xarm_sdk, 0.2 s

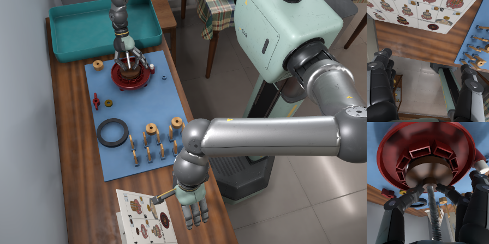R 490 -358 95, 7 46 -88, -96 29 7, 21, tips 0 -16 145, 23 83 143, 0 22 146, -23 83 143. L 532 358 347, 0 0 -100, 0 -100 0, 126, tips 0 76 145, 23 -74 147, 0 -74 147, -23 -74 147. Base. Camera 664 556 1183, -23 -44 -87, -92 40 4
right.set_servo_cartesian([490.4, -357.6, 95.2, 175.3, 27.6, -108.9])
right.set_gripper_position(138)
right.move_thumb(0.0, -15.9, 144.5)
right.move_index(23.0, 82.5, 142.8)
right.move_middle(0.0, 22.3, 145.9)
right.move_ring(-23.0, 82.5, 142.8)
left.set_servo_cartesian([531.8, 358.4, 347.2, -180.0, 0.1, 0.0])
left.set_gripper_position(850)
left.move_thumb(0.0, 75.7, 144.9)
left.move_index(23.0, -74.1, 146.5)
left.move_middle(0.0, -74.1, 146.5)
left.move_ring(-23.0, -74.1, 146.5)
base.move(0.0, 0.0, 0.0)

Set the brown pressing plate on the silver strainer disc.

right.set_servo_cartesian([489.1, -358.6, 93.5, 174.7, 27.4, -109.1])
right.set_gripper_position(38)
right.move_thumb(0.0, -11.6, 143.4)
right.move_index(23.0, 82.6, 142.7)
right.move_middle(0.0, 14.8, 143.7)
right.move_ring(-23.0, 82.6, 142.7)
left.set_servo_cartesian([532.2, 358.0, 347.1, -180.0, 0.1, 0.0])
